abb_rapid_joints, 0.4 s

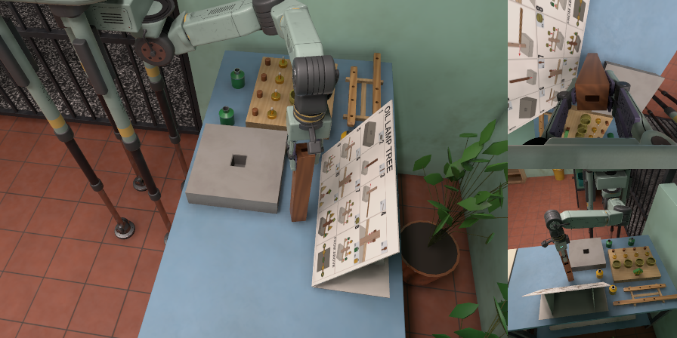R joints -3 110 80 76 72 104 -1, 675 -347 277, 0 0 -100, -97 -24 0, 39. Torso joints 618. Base. Camera 681 -918 1033, -12 57 -82, 99 16 -4
MoveAbsJ [-3.1,110.3,80.3,75.9,72.0,103.8,-0.8], vmax, fine, tool0;
g_MoveTo 39.4;
Set_torso [617.9];
Set_base [0.0,0.0,0.0];

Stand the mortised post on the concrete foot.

MoveAbsJ [-3.3,115.5,78.7,72.2,68.1,107.6,-12.1], vmax, fine, tool0;
g_MoveTo 30.9;
Set_base [-0.1,-0.1,0.0];
